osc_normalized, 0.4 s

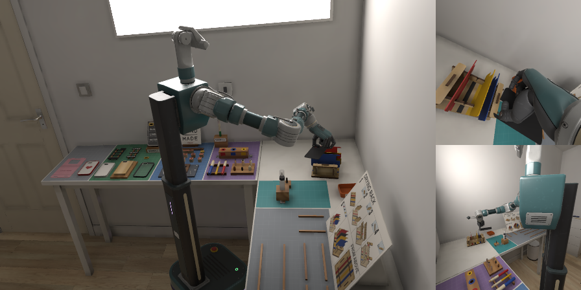R 561 -363 150, -4 -1 -100, 45 -89 -1, 21, tips 18 22 107, 17 69 108, 6 45 63, -10 43 56, -22 42 51. Base. Camera -796 -1478 1115, 49 74 -46, 80 -59 -11

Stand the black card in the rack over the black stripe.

[0.480, 0.333, -0.066, 0.004, 0.002, 0.251, 0.89, 0.000, 0.000, 0.000, 0.000, 0.000, 0.000, 0.000, 0.000, 0.000, 0.000, 0.000, 0.000, 0.000, 0.000, 0.000, 0.000, 0.000, 0.000]
